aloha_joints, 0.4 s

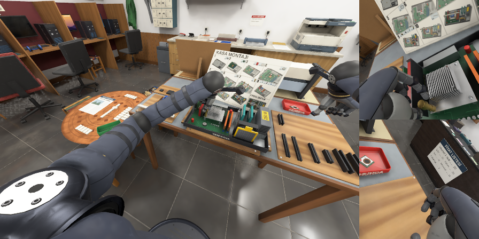R joints 98 24 -95 42 -119 84 -106, 747 -343 921, 0 1 -100, 56 -83 0, 25, tips 17 19 106, 16 75 108, 6 44 74, -10 40 66, -21 39 60. L joints 66 20 -49 96 27 -108 59, 617 123 890, 1 4 -100, -96 -27 -3, 0, tips 2 -37 125, 28 -58 125, 7 -45 70, -10 -41 62, -22 -41 56. Torso joints 544. Base. Camera 125 36 1261, 66 32 -68, 44 -90 0
[1.148, 0.356, -0.862, 1.678, 0.473, -1.887, 1.023, 0.00, 0.002, -0.037, 0.125, 0.028, -0.058, 0.125, 0.007, -0.045, 0.070, -0.010, -0.041, 0.062, -0.022, -0.041, 0.056, 1.718, 0.422, -1.654, 0.736, -2.078, 1.469, -1.849, 0.26, 0.017, 0.019, 0.106, 0.016, 0.075, 0.108, 0.006, 0.044, 0.074, -0.010, 0.040, 0.066, -0.021, 0.039, 0.060, 0.544, 0.000, 0.000, 0.000]

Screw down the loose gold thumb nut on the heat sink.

[1.148, 0.356, -0.862, 1.678, 0.473, -1.887, 1.023, 0.09, 0.016, -0.032, 0.124, 0.015, -0.063, 0.125, 0.007, -0.045, 0.070, -0.010, -0.041, 0.063, -0.021, -0.041, 0.056, 1.718, 0.422, -1.654, 0.737, -2.078, 1.469, -1.849, 0.26, 0.017, 0.019, 0.106, 0.016, 0.075, 0.108, 0.006, 0.044, 0.074, -0.010, 0.041, 0.065, -0.021, 0.039, 0.060, 0.544, 0.000, 0.000, 0.000]
